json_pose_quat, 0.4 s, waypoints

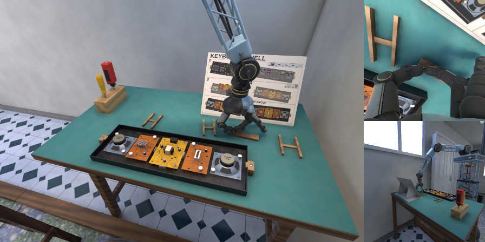R 704 -302 20, 0 0 -100, 61 -80 0, 2, tips 0 -15 158, 30 121 160, 0 10 159, -30 120 161. Base. Camera 87 -413 523, 69 41 -60, 48 -88 -4
{"arm": {"position": [0.704, -0.302, 0.020], "rotation": [0.001, 0.948, 0.320, 0.001], "gripper": 0.002, "thumb": [0.000, -0.015, 0.158], "index": [0.030, 0.121, 0.160], "middle": [0.000, 0.010, 0.159], "ring": [-0.030, 0.120, 0.161]}, "base": [0.000, 0.000, 0.000]}

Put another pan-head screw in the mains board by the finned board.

{"arm": {"position": [0.703, -0.302, 0.036], "gripper": 0.000, "thumb": [0.000, -0.013, 0.157], "index": [0.030, 0.116, 0.164], "middle": [0.000, 0.008, 0.159], "ring": [-0.030, 0.118, 0.163]}}
